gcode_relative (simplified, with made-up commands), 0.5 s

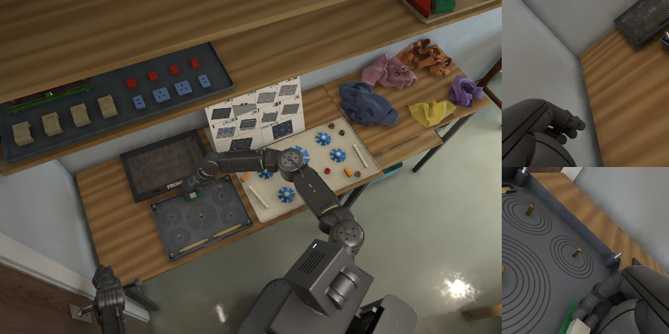R 638 -134 29, 1 2 -100, 51 86 2, 20, tips 12 22 104, 20 54 105, 5 55 105, -9 36 47, -19 35 43. L 599 278 153, 0 0 -100, -97 26 0, 81, tips 13 10 103, 18 -89 104, 3 -90 105, -11 -90 102, -24 -88 86. Base. Camera 157 232 1362, 24 -40 -88, -81 -58 4

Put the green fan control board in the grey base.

T1 G91 G1 X0.4 Y0.4 Z-4.1 A0.0 B0.0 C0.0 S20.6
T1 M100 (thumb) -1.4 -13.4 3.1
T1 M100 (index) 0.9 9.1 2.4
T1 M100 (middle) -0.5 4.9 2.0
